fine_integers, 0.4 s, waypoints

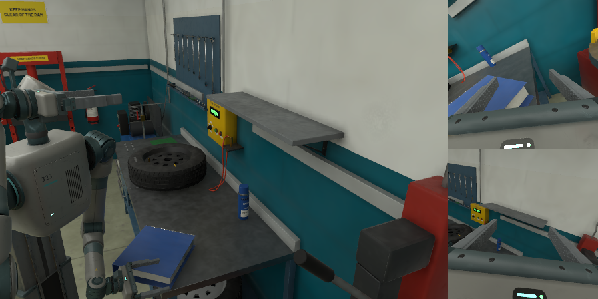R 402 -60 1716, 34 94 -7, 94 -34 5, 128. L 347 198 904, 59 78 -20, 71 -63 -31, 128. Camera 1006 -715 1890, -35 87 -36, 93 37 0
40200,-6004,171648,-15033,-11104,-14509,12800,34712,19790,90387,-19055,-5862,-13190,12800

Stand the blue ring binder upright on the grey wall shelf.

40178,-5934,171658,-15034,-11119,-14515,12800,32808,19065,87736,-17793,862,-11827,12800
